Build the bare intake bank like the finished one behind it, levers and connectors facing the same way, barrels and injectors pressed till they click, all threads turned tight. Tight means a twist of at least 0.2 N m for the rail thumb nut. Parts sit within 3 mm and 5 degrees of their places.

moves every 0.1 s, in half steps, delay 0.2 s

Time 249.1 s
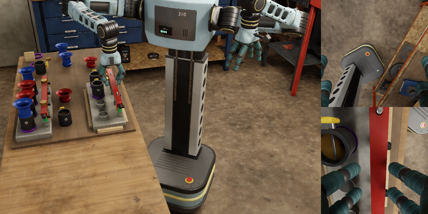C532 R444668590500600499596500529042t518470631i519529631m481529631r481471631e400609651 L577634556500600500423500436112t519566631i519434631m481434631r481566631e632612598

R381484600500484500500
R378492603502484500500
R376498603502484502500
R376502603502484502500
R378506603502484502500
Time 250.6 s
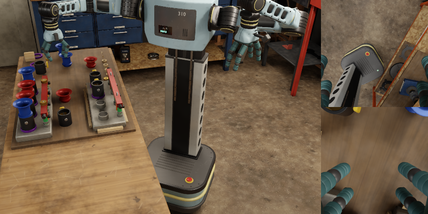C532 R370671649501600499581500558058t518463631i519537631m481536631r481463631e408629715 L577634557500600500423500436112t519566631i519434631m481434631r481566631e632612597

R381532602501484504500
R381536600501484504500
R388540595503486505500
R403542582504488503500
R425538564501490504500
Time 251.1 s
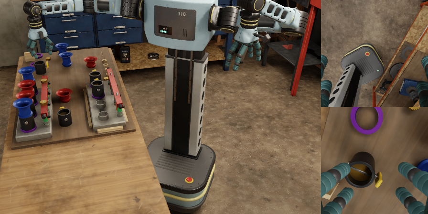C532 R345678670502600499574500567058t518463631i519537631m481536631r481463631e408628714 L577634557500600500423500436112t519566631i519434631m481434631r481566631e632612597

R452534543
R474526527501496504500
hold
hold
hold
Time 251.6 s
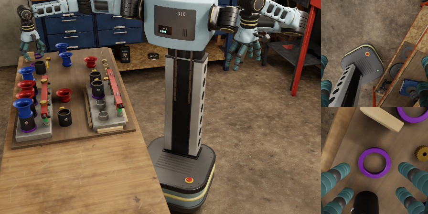C532 R335685679500600499571500571058t518463631i519537631m481536631r481463631e405627709 L576634557500600500423500436112t519566631i519434631m481434631r481566631e632612597

hold
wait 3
R504498501e500508500
hold
hold
hold
